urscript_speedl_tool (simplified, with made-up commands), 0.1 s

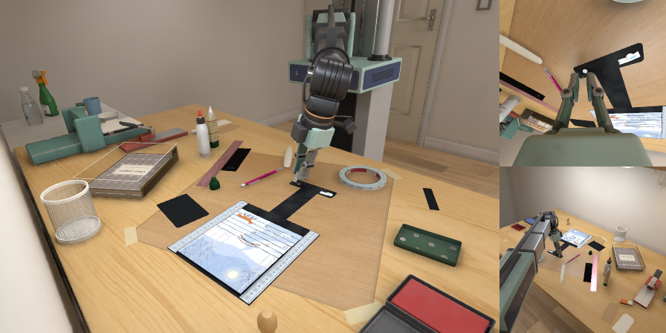R 103 344 664, -21 96 17, 35 24 -91, 13. Camera 382, -2 44 90, 100 5 0

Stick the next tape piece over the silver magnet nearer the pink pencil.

speedl(in_tool([0.001, -0.004, 0.003, -0.32, -0.49, -0.48]), a=5)
rq_move(221)
